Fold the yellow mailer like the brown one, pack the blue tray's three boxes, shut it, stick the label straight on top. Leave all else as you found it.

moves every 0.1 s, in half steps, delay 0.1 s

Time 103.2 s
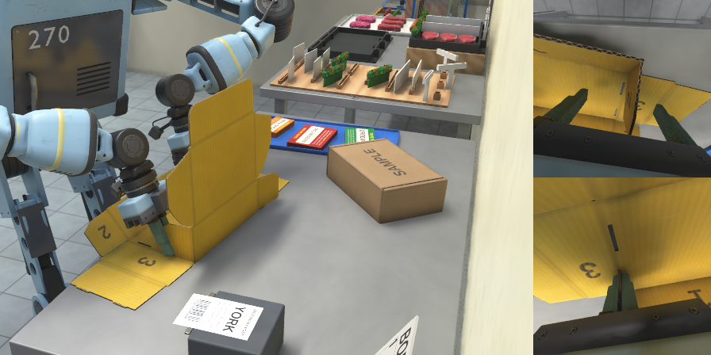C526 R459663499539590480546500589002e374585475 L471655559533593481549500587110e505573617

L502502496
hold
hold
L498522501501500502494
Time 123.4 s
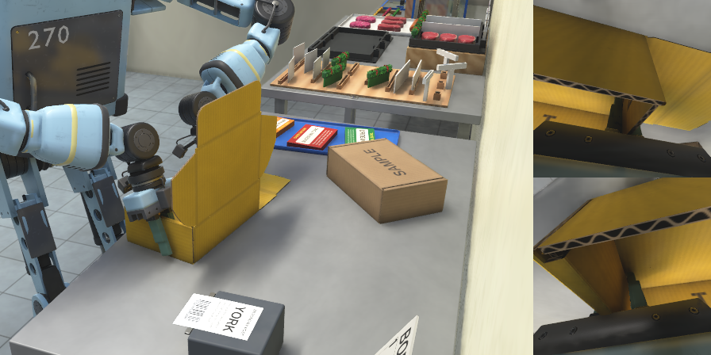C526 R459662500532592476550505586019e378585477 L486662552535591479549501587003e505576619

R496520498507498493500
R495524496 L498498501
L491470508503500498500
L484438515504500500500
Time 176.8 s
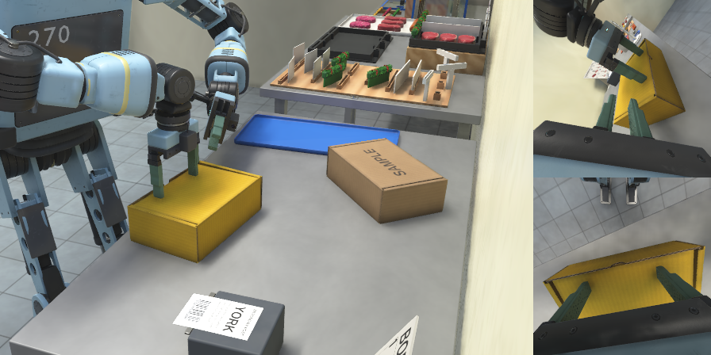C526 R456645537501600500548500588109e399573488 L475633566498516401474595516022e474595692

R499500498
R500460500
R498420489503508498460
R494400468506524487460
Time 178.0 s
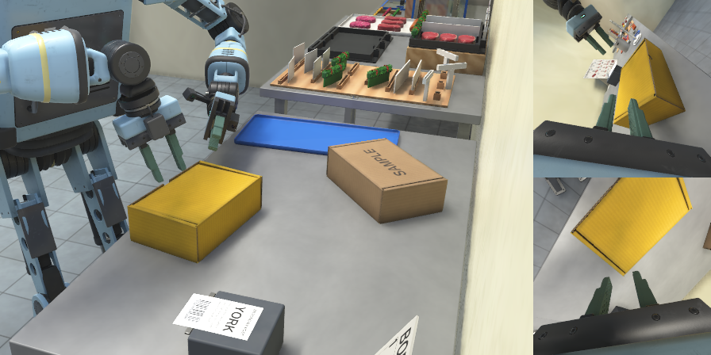C526 R460623497534594503583468545036e369566467 L475633566498516401474595516022e474595692

R516512391508538479500e454512487
R516514391508538479500e461512491
R517520392508538479500
R517524392508538479500
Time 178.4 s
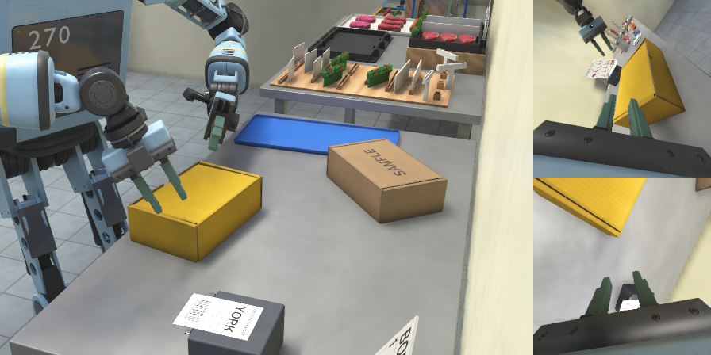C526 R464626473549587497586452517036e361569465 L475633566498516401474595516022e474595692

R517528392508538479500
R517528392508538479500
R515528393508538479500
R516528395508538479500
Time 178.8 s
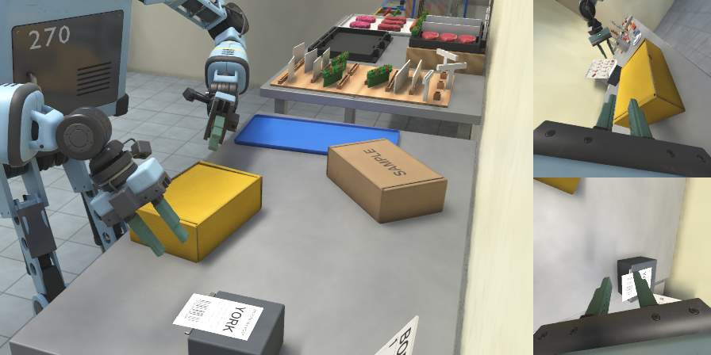C526 R467632449560579486579439490036e359575466 L475633566498516401474595516022e474595692

R514522418505530482500
R507510462502516492500
R503502493501504497500
hold
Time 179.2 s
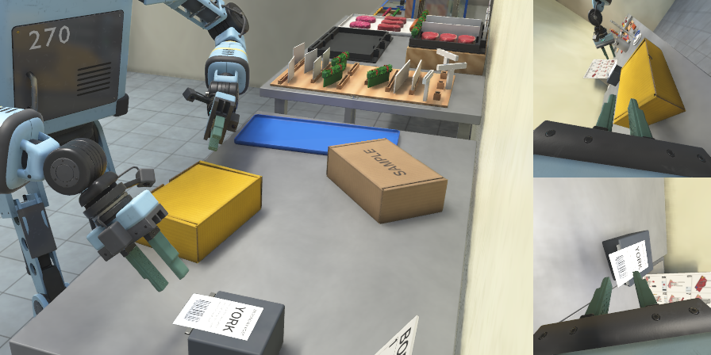C526 R469635438564575480571433477036e361578468 L476633566498516401474595516022e474595692

hold
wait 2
R501500502 L501502502
L501504502
hold
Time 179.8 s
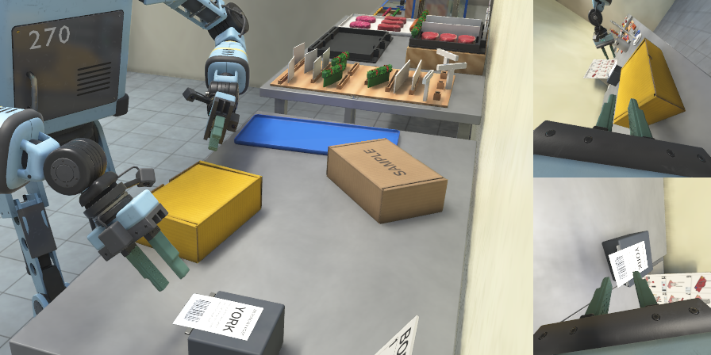C526 R469635438564575480571433477036e361578468 L476633566498516401474595516022e474595692

hold
hold
R516532492
R531560482
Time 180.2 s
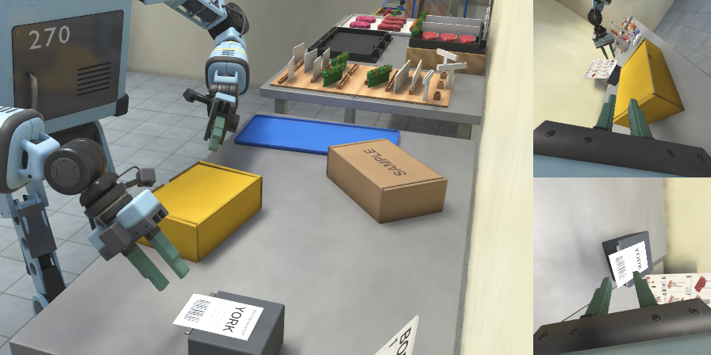C526 R470635438564574480571433477036e361578468 L476633566498516401474595516022e474595692

R535558485
R532534487
R523518492
R514510496
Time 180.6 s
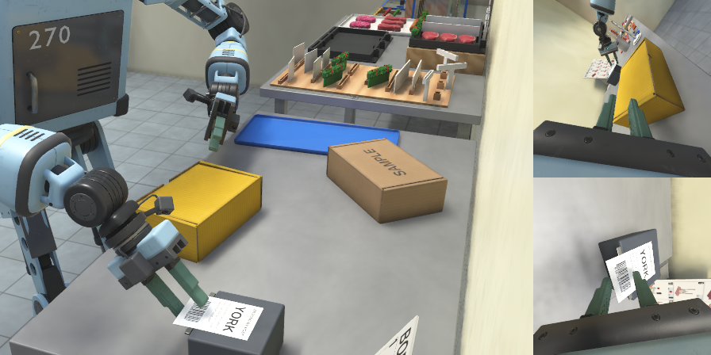C526 R477646435564575480571433477036e374583474 L476633566498516401473595516022e474595692

R508502497
R503494498
R502476499
R500464500
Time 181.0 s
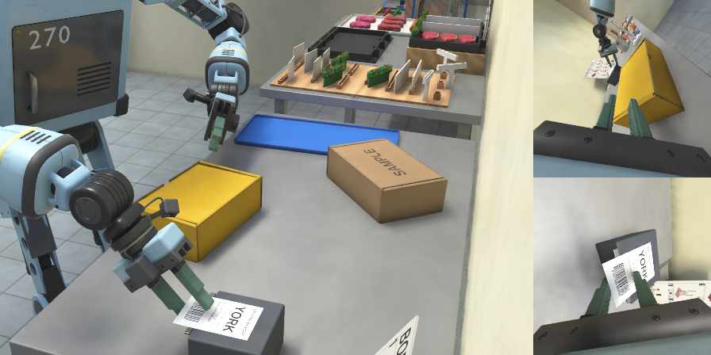C526 R478644434564575480571433477036e375583474 L476633566498516401473595516022e474595692

R500474500
R500492500
hold
R500500500500500500464
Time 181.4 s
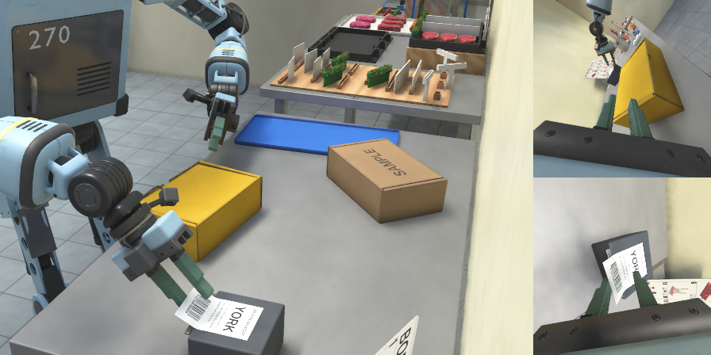C526 R478641434564575480571433477036e374581473 L476633566498516401474595516022e474595692

R500500500
hold
hold
hold
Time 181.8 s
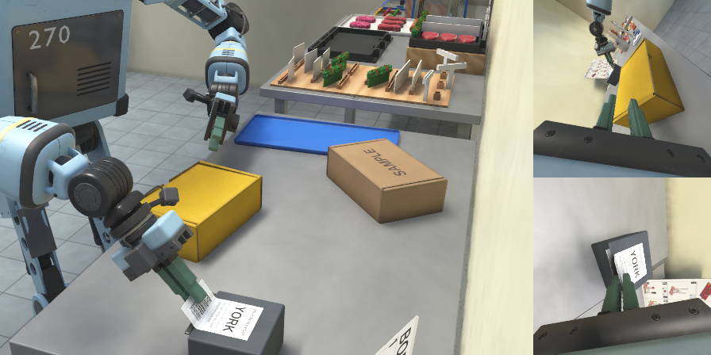C526 R478641434563575480571434477001e374581473 L476633566498516401474595516022e474595692

R504498500499500498500
L502500499
hold
hold
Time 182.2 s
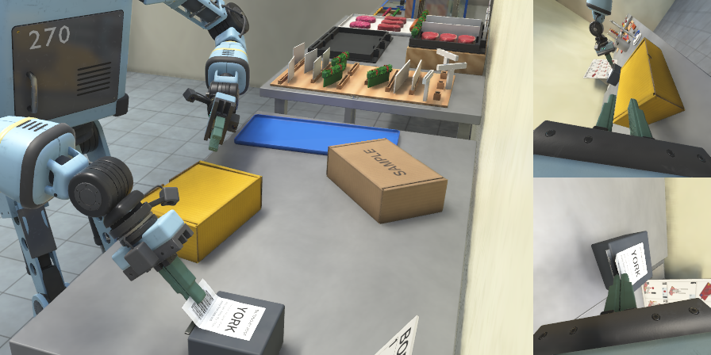C526 R479641434564575480571433477000e374581473 L476633566498516401474595516022e474595692

hold
hold
hold
R497500499
hold
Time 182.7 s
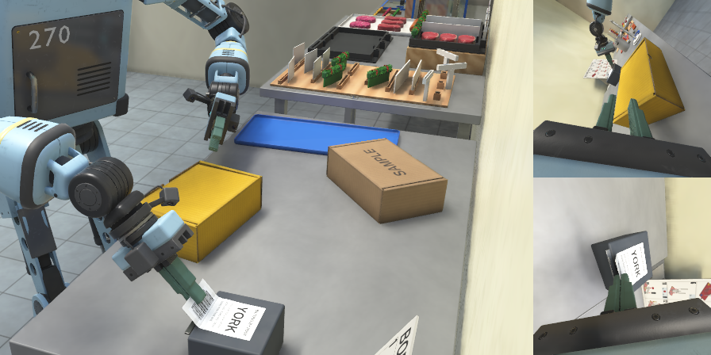C526 R479641434564574480571433478000e374581473 L476633566498516401474595516022e474595692

hold
R493468500499502498500 L507498496514494510507
R489434502498504497500 L516496492528488522500
R488418507497504495500 L516494492535488525500
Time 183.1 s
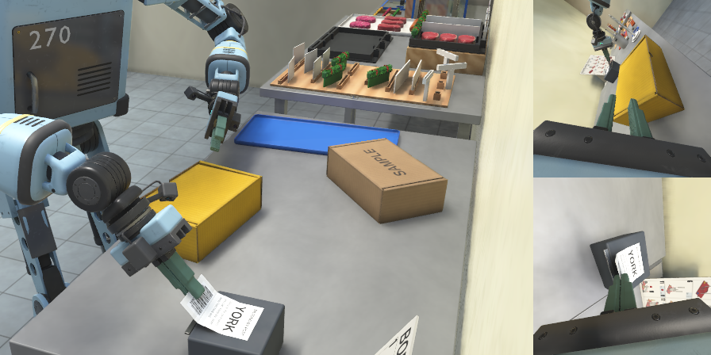C526 R478636434564574479570432477000e372580472 L477633565500523403468592522028e473596692

R488430522498504494500 L517496494536488527500
R488444555498504494500 L520496494536486527500
R487462588497504492500 L520496494535486525500
R488480609497506492500 L520496494535486525500
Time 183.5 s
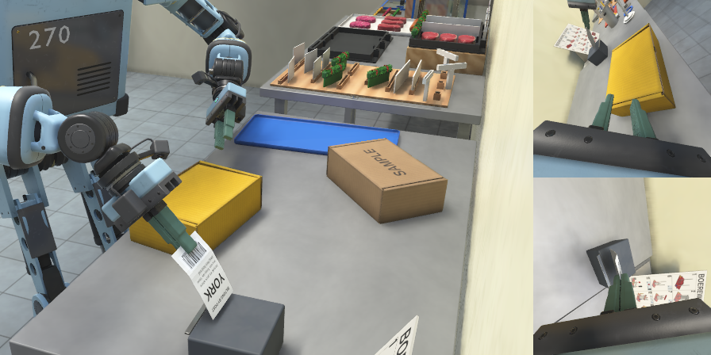C526 R474621446567569475565428477000e361575467 L482632564501551414445572542029e471602688

R488492619497506492500 L520496494537486524500
R490496622497504492500 L520498494537486524500
R489498621497504492500e503528512 L520498494535486525500
R490498620497506492500e514530515 L519498493535486525500
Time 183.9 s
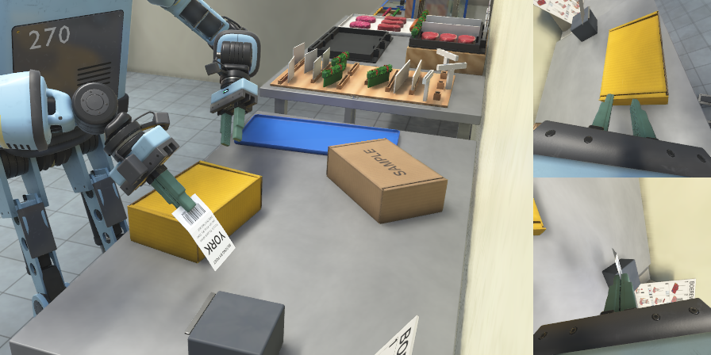C526 R472620472570565470560424476000e358581468 L486631562498571430428547550029e478606676

R490498615497506492500 L518496495534488524500
R490502589498504494500 L514498496529490520500
R495498563498502497500 L510496496520492513500
R496502550499502498500e524492504 L508498497514494510500
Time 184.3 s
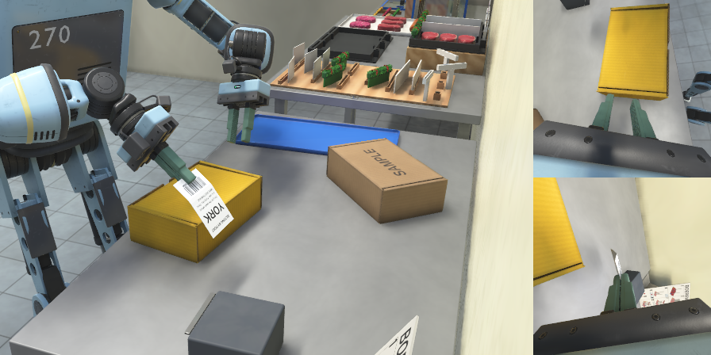C526 R470620492572561467556421475000e363587472 L489630561491583445418525552029e485606665

R497502552501502497500e542440488 L509500499514496510500
R497500552500502496500e560396483 L508498497516496511500
R494504554498502497500e578380496 L510498496517492513500
R493504556499502498500e582392514 L512496497521492515500
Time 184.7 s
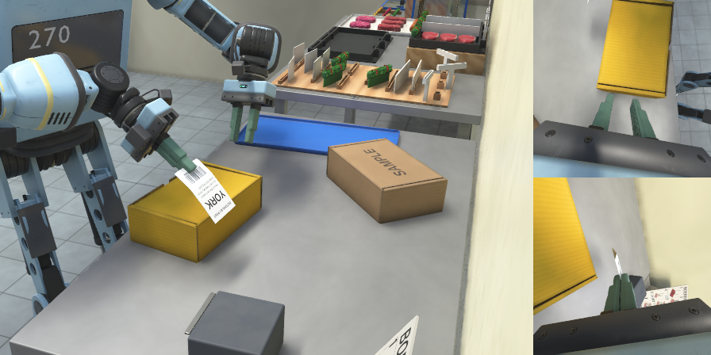C526 R469620504574558465553419475000e375568470 L491630561485588455414511550029e488606658

R492506562499504498500e580424530 L512498497521492515500
R489508573498504497500e583452545 L508496497513494509500
R489512587498504497500e585480555 L502500499
R492510595498504494500e580506563
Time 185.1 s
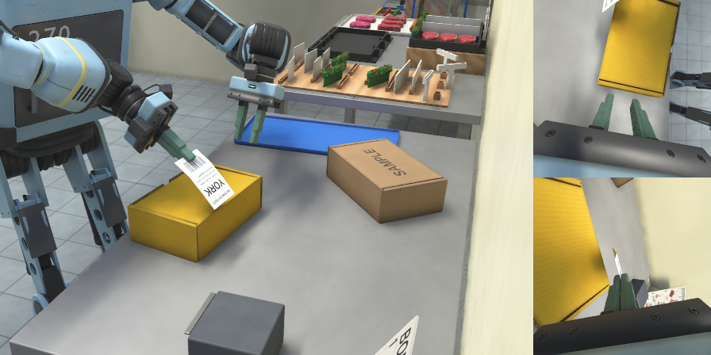C526 R467622519574555462550417475000e393557479 L492629560480591463412500547029e490605652

R490510589498504494500e566520563
R494506554
R497504518
hold
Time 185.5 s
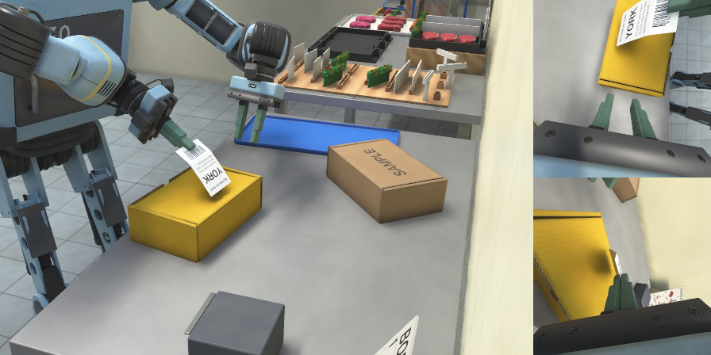C526 R465623532575553461547415475000e402560488 L492629560480591463412500547029e490605652

R500500500500500500500
hold
R502502499
R501518497e510494508
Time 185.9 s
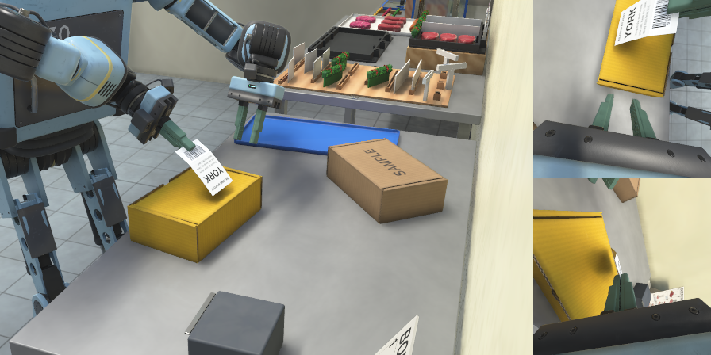C526 R465623532575553460547415475000e402560488 L492629560480591463412500547029e490605652

R496534498e520486520
R489542505e529486531
R480546510e532488539 L496500493502500499500
R479552511e531496542 L477510460508500495500
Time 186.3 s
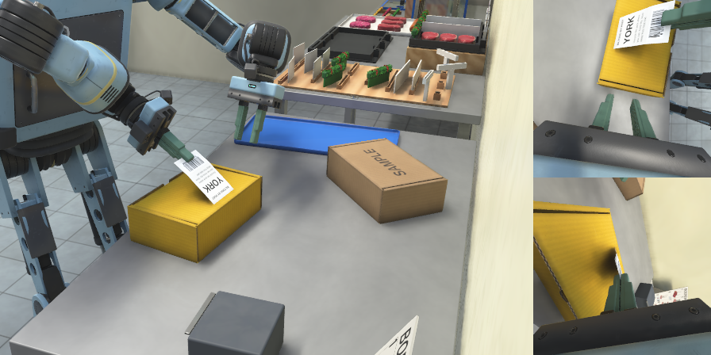C526 R463632533575553461547415475000e408558494 L492630560480591463412500547029e490605651

R484546508e528500541 L458514422514500491500
R488544503e524506534 L448520403518500491500
R494534502e517506527 L448520403519500488500
R500518500e508502516 L451522408517500489500
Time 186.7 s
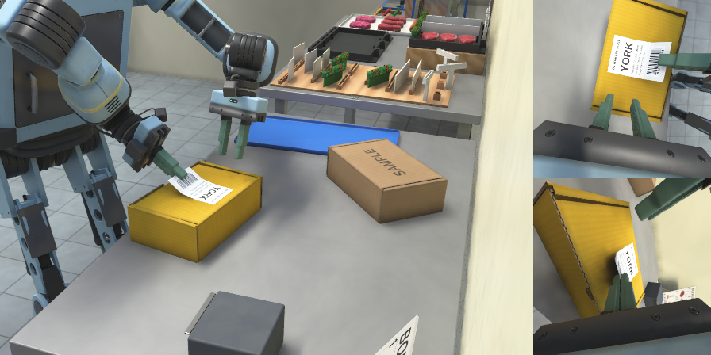C526 R461641534575553460547415475000e413558501 L482634541486596475412500547029e489608627

L455526417514500491500
L465536437508500495500
L476544458
L487546480
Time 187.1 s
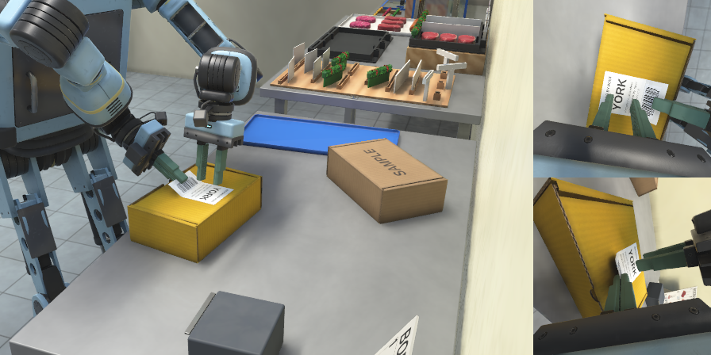C526 R461642534575553461547415475000e413558502 L474641526490598482412500547029e483608610

L497542495
L500526500
hold
hold
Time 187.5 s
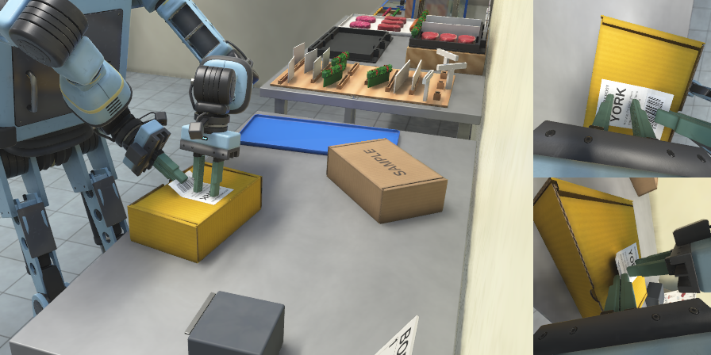C526 R461642534575553460546415475000e413558502 L473644525491598481412501547029e482608610

R502494499 L499526503
R505490497501500502516
L501528502499498498500
R500494500 L501528502497498492500
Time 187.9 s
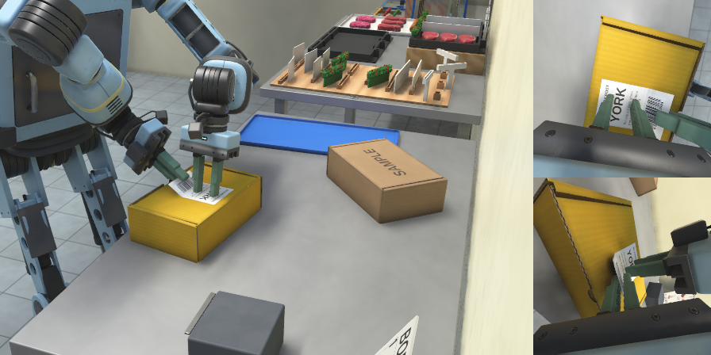C526 R461641534575553461547415475016e413557501 L473644525493598480412503547029e482609611

R487496506 L501528502498500494500
R474492512
R465490512503500508500 L501528502
R463490502507500515534
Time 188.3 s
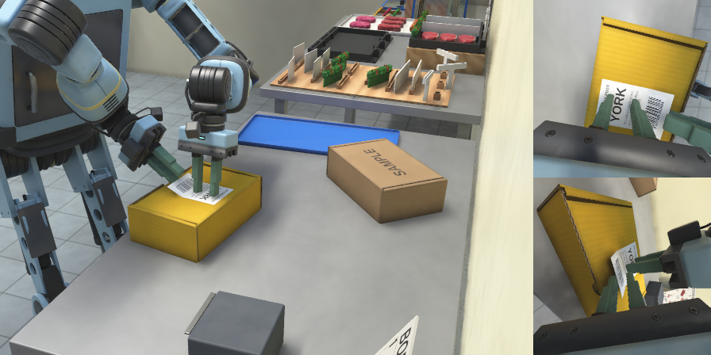C526 R456640536574555461549417474016e413557501 L473644525495598479412505547029e482609611

R455482469508500516500
R447474439509500518500
R443468425510500520500e436424429
R442468423512502519500e416432420 L501522502
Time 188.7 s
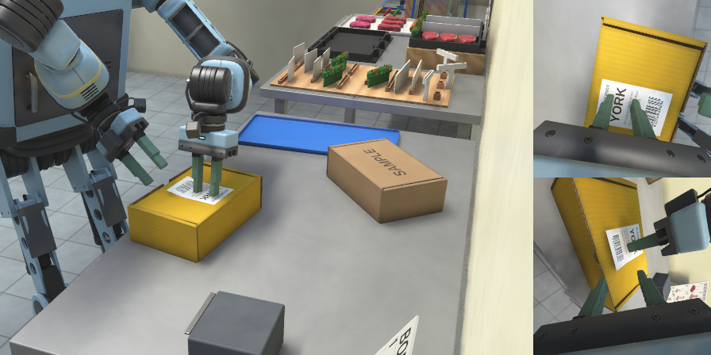C526 R445634526565567465560426469050e403545488 L473644525495598479412505547029e482609611

R443468425512502519500e386460406 L501498502499498498500
R440468424511500521500e360480406 L495472503498498497500
R441466426510498520500e347484419 L469468515e509494511
R444468434509500518500e354490441 L445486533e510496520
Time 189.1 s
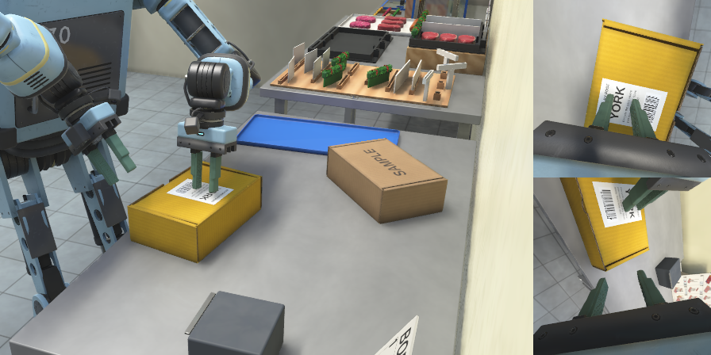C526 R433628511556578471569437464050e383539473 L472640526496598479411507546029e483609611

R464484459e410498470 L454516529
R489496486502500503500 L483526511
L501536502
L501540502
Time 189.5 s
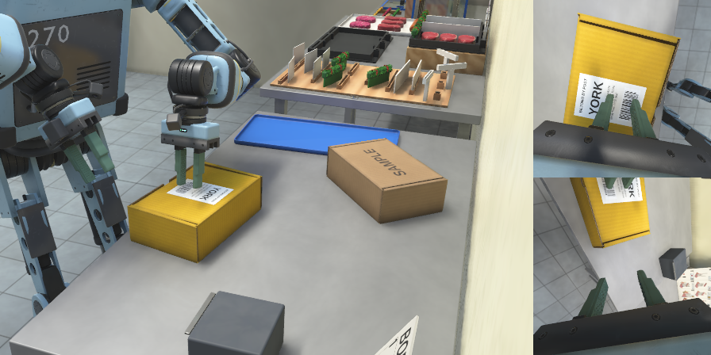C526 R427625504551582474573443462050e362538465 L465644530497598478411507546029e483610615

L498528501
hold
hold
hold
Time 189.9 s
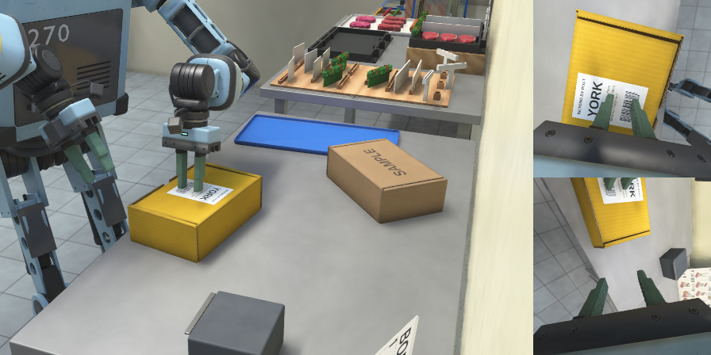C526 R427625504551582473573443462050e362538465 L465644530496598478411507546029e483609615

hold
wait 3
R503500498
R504500495
hold
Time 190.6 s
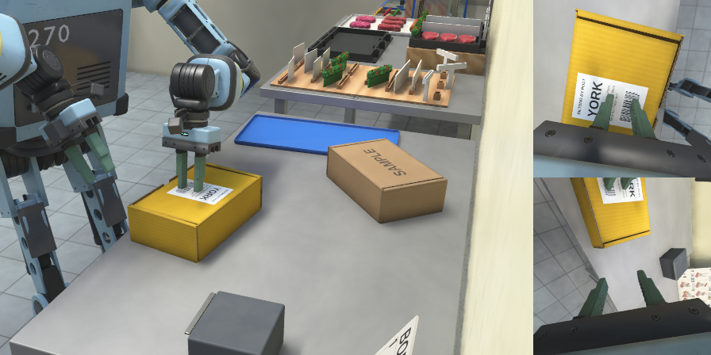C526 R427625504551582473573443462050e363538465 L465644530496598478411507546029e483609615

hold
R502500499
hold
L498522501
L500494500
L502464506500500500521
L520450535
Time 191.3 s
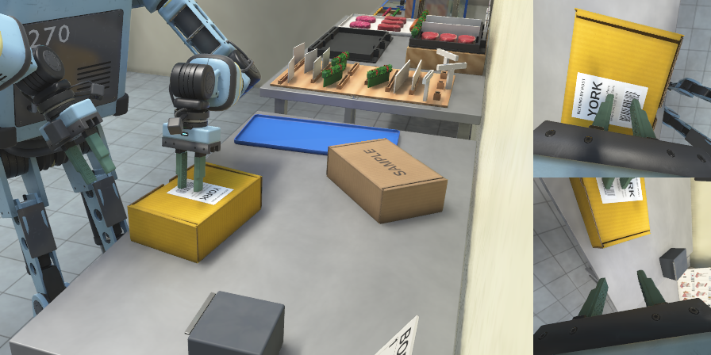C526 R427625504551582474573443462050e362538465 L465643530496598479411506546029e484609614

L538460568
L545474585e530492578
L545476585e526490583
L543478584e525482584
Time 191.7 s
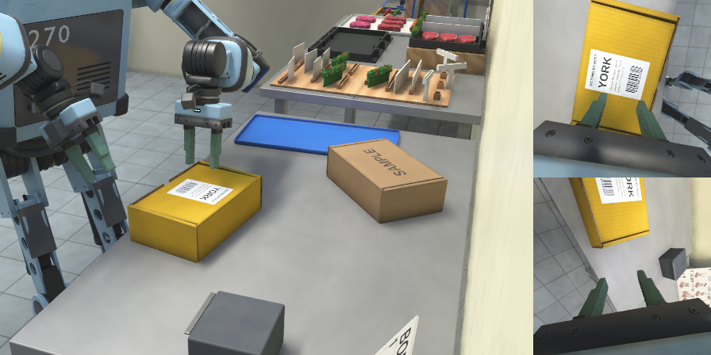C526 R428625504551582473573443462050e362538465 L472634545496597478412507546050e491606630

L545474583e523474585
L545478585e518472588
R500502500 L545476585
L543476584
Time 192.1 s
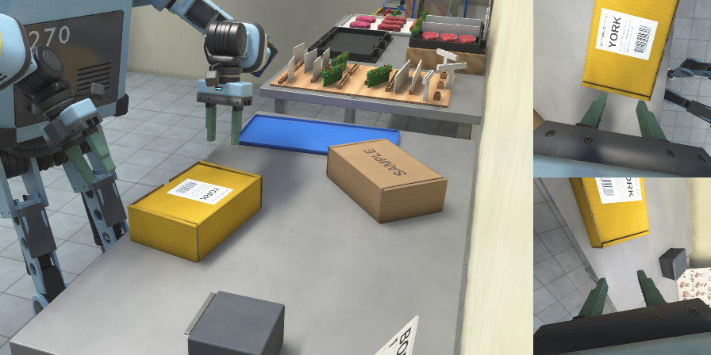C526 R428625504551582473572443462050e362538465 L482628563497597478412507546050e495600650

L541478576501500502500
L525486548
hold
L500502500
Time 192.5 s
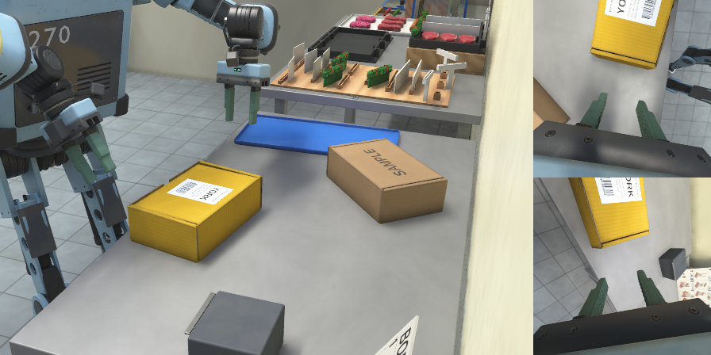C526 R428625504551582473572443462050e362538465 L489624577496597478412507546050e496593662

hold
hold
hold
hold
